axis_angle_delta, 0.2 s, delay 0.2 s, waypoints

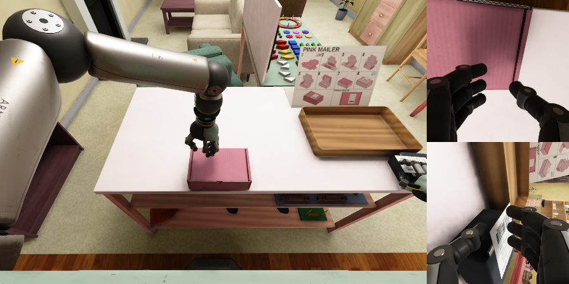R 474 -722 880, 88 -22 -41, 40 -10 91, 24, tips 0 -22 145, 23 20 147, 0 20 147, -23 20 147. L 532 40 937, 4 13 -99, 1 99 13, 29, tips 0 24 145, 23 -23 146, 0 -23 147, -23 -23 146. Base. Head 0 52. Camera 130 -4 1486, 62 0 -79, 0 -100 0

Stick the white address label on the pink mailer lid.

right position: 0.1 0.0 -0.1; rotation: 0.21 0.47 0.86 0.6; gripper: 1.1; thumb: 0.0 0.7 0.0; index: 0.0 -0.9 0.0; middle: 0.0 -0.7 0.0; ring: 0.0 -0.7 0.0
left position: 0.0 -0.1 0.0; rotation: 0.31 -0.16 -0.94 0.5; gripper: 3.0; thumb: 0.0 0.1 0.0; index: 0.0 0.0 0.0; middle: 0.0 0.0 -0.1; ring: 0.0 0.0 0.0
base: 0.0 0.0 0.0
head: -0.1 0.0
